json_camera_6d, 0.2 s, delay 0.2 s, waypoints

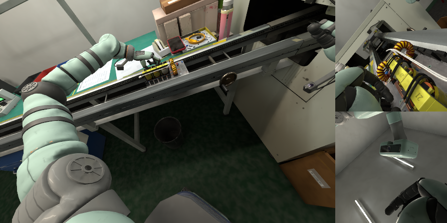R 259 -142 189, -76 -64 11, -46 41 -79, 9, tips 13 24 104, 13 55 105, 6 36 62. L -59 -211 551, 48 45 75, -87 37 34, 2, tips 15 -27 91, 15 -52 92, 3 -31 53. Camera 1100, -27 -55 -79
{"right": {"position": [0.259, -0.142, 0.189], "rotation": [-0.460, 0.648, 0.607, -0.462, 0.409, -0.787], "gripper": 0.009, "thumb": [0.013, 0.024, 0.104], "index": [0.013, 0.055, 0.105], "middle": [0.006, 0.036, 0.062]}, "left": {"position": [-0.059, -0.211, 0.551], "rotation": [0.126, 0.814, -0.568, -0.866, 0.369, 0.337], "gripper": 0.002, "thumb": [0.015, -0.027, 0.091], "index": [0.015, -0.052, 0.092], "middle": [0.003, -0.031, 0.053]}}

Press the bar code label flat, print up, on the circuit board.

{"right": {"position": [0.260, -0.143, 0.190], "rotation": [-0.460, 0.648, 0.607, -0.462, 0.409, -0.787], "gripper": 0.009, "thumb": [0.013, 0.025, 0.104], "index": [0.013, 0.056, 0.105], "middle": [0.006, 0.036, 0.062]}, "left": {"position": [-0.052, -0.211, 0.553], "rotation": [0.122, 0.808, -0.576, -0.869, 0.368, 0.331], "gripper": 0.003, "thumb": [0.015, -0.026, 0.090], "index": [0.014, -0.052, 0.092], "middle": [0.003, -0.031, 0.053]}}
